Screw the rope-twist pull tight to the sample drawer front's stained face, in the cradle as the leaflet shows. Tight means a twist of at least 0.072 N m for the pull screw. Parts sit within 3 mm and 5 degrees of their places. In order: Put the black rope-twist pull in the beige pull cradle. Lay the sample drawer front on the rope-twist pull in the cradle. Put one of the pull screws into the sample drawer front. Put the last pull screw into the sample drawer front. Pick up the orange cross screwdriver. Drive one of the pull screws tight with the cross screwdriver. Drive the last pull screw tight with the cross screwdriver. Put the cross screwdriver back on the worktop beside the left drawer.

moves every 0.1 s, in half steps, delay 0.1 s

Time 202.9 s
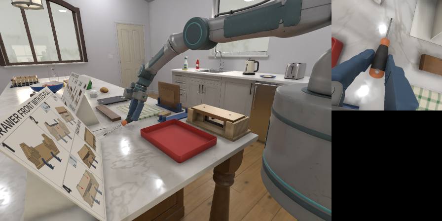C518 R452581467467590473439501579032e535482423

R514540505
R508520499508500493500
hold
hold
R505496496500500500500
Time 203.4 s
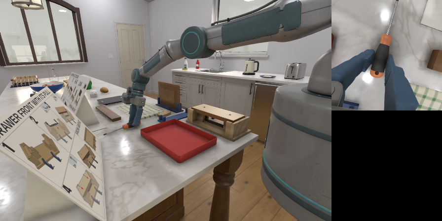C518 R453588468477596482439500579031e532489419

hold
hold
hold
R505496496500500500515
hold
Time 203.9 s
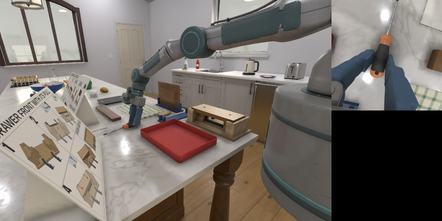C518 R453588468477596482439500579031e532489419

hold
hold
hold
R511484498503500500500
R518470503504500498500
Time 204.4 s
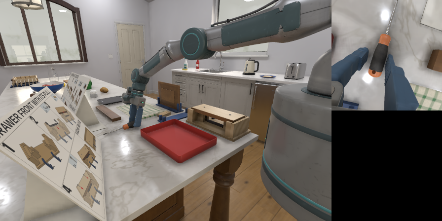C518 R453588468477596482439501579046e532490419

R523440510
R526416515
R525398519
R527400518
R522420511
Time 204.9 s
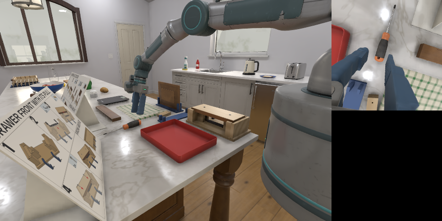C518 R458570472478596484439499579046e533470421

R517444508
R510470503
hold
hold
hold
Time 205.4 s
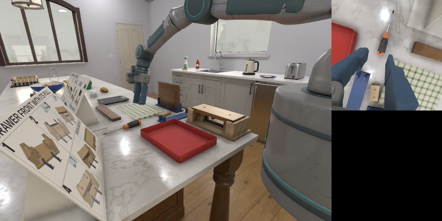C518 R460560474478596483439500579046e536460422

hold
hold
hold
R505496496
hold
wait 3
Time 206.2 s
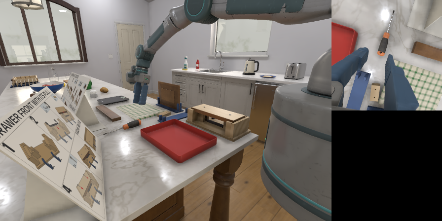C518 R460560474478596483439500579046e536460422

hold
R504496498
hold
hold
hold
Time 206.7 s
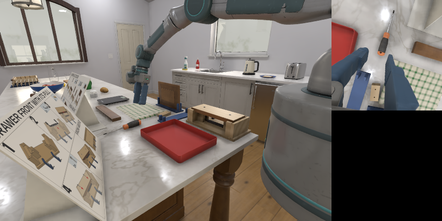C518 R460560474478596483439500579046e536459422

hold
hold
hold
hold
hold
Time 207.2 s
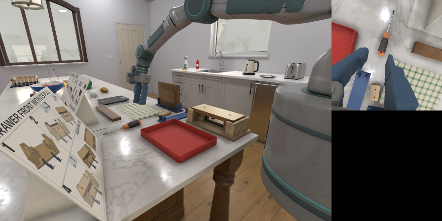C518 R460560474478596483439500579046e536459422

done
